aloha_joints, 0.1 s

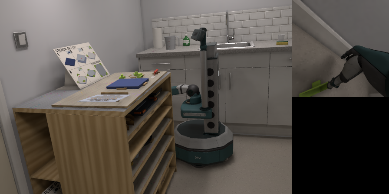R joints 13 90 65 -17 -2, 702 -128 69, 8 -3 -100, 98 -20 8, 63, tips 15 -6 124, 15 99 126, 6 43 74. Torso joints 126. Base. Camera -269 2196 1227, 32 -91 -28, -95 -30 -9
[0.219, 1.570, 1.133, -0.291, -0.027, 0.65, 0.015, -0.006, 0.124, 0.015, 0.099, 0.126, 0.006, 0.043, 0.074, 0.126, 0.000, 0.000, 0.000]

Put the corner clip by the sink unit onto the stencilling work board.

[0.225, 1.563, 1.157, -0.309, -0.025, 0.64, 0.015, -0.006, 0.125, 0.015, 0.099, 0.125, 0.006, 0.043, 0.075, 0.126, 0.000, 0.000, 0.000]
